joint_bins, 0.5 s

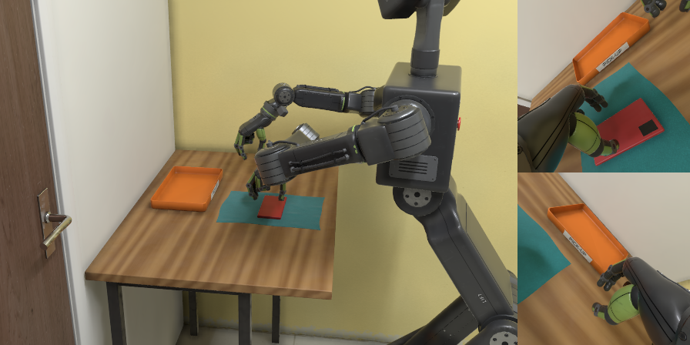R joints 42 53 -39 90 65 -61 -3, 551 -313 92, 0 1 -100, 91 43 1, 28, tips 15 25 124, 24 68 126, 6 68 125, -10 40 66, -21 39 60. L joints 67 -5 -95 87 -149 94 -78, 436 -124 44, 1 0 -100, -99 -13 -1, 60, tips 15 -10 125, 24 -85 126, 6 -85 125, -10 -40 66, -22 -39 59. Torso joints 434. Base. Camera -39 1510 821, 27 -88 -38, -95 -30 0

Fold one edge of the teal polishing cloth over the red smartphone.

128 111 119 135 104 126 151 75 128 128 128 128 128 128 128 128 128 128 128 128 128 128 128 136 153 130 135 132 100 98 86 128 121 128 128 140 128 128 139 128 128 128 128 128 128 128 128 128 128 128
